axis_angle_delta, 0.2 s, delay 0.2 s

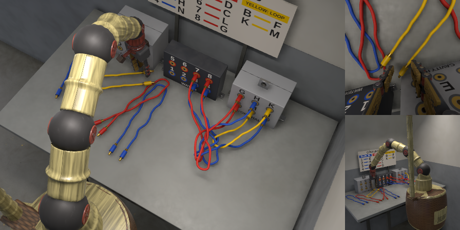R 717 203 55, 11 -3 -99, 26 97 0, 45. Base. Camera -112 -385 1450, 44 23 -87, 50 -86 2

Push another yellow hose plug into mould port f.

position: 0.2 -0.2 -3.1; rotation: -0.27 -0.95 0.16 2.0
base: 0.0 0.0 0.0
